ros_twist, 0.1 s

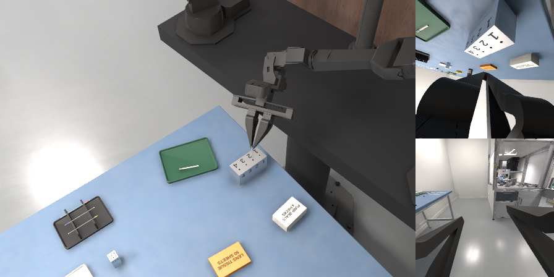R 196 -707 212, 99 -15 -6, -13 -96 25, 66. L 370 96 105, 73 36 -58, -42 91 4, 4. Camera 807 566 952, -34 -52 -78, -76 65 -10

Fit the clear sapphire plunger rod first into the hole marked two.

right_twist: {linear: {x: 0.000, y: 0.000, z: 0.000}, angular: {x: 0.00, y: 0.00, z: 0.00}}
right_gripper: {position: 0.066}
left_twist: {linear: {x: -0.001, y: 0.000, z: -0.014}, angular: {x: 0.02, y: 0.02, z: 0.00}}
left_gripper: {position: 0.000}
